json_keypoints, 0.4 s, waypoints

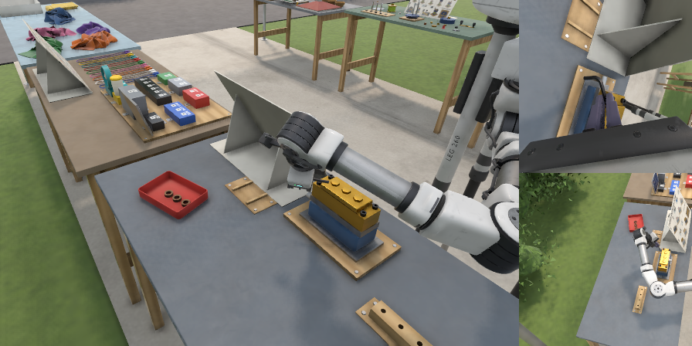R 644 -246 164, -47 -34 -81, -65 -48 59, 5. Base. Camera 1115 219 639, -48 -66 -58, -81 58 0
{"arm": {"points": [700.5, -204.3, 261.7, 651.9, -239.4, 157.1, 635.4, -251.7, 171.9]}, "base": [0.0, 0.0, 0.000]}

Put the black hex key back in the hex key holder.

{"arm": {"points": [715.7, -365.9, 230.5, 690.8, -372.3, 112.8, 672.3, -377.0, 118.7]}, "base": [0.0, 0.2, 0.000]}
